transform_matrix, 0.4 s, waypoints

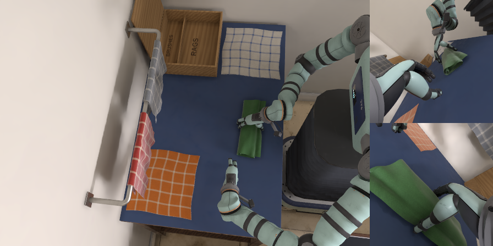R 418 -6 13, 0 0 -100, 100 -5 0, 81, tips 13 -8 104, 18 87 105, 3 88 105. L 482 188 46, 4 -47 -88, -8 88 -48, 29, tips 13 -19 104, 18 -60 105, 3 -60 105. Base. Camera 506 538 1364, 13 -37 -92, -99 -12 -9
right matrix: 0.050 0.999 0.000 0.418 0.999 -0.050 -0.002 -0.006 -0.002 0.000 -1.000 0.013; gripper: 0.081; thumb: 0.013 -0.008 0.104; index: 0.018 0.087 0.105; middle: 0.003 0.088 0.105
left matrix: -0.996 -0.076 0.038 0.482 -0.085 0.877 -0.474 0.188 0.003 -0.475 -0.880 0.046; gripper: 0.029; thumb: 0.013 -0.019 0.104; index: 0.018 -0.060 0.105; middle: 0.003 -0.060 0.105
base: 0.000 0.000 0.000

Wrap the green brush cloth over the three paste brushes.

right gripper: 0.067; thumb: 0.013 0.000 0.104; index: 0.018 0.078 0.105; middle: 0.003 0.081 0.105
left matrix: -0.996 -0.077 0.038 0.482 -0.085 0.877 -0.473 0.188 0.003 -0.475 -0.880 0.046
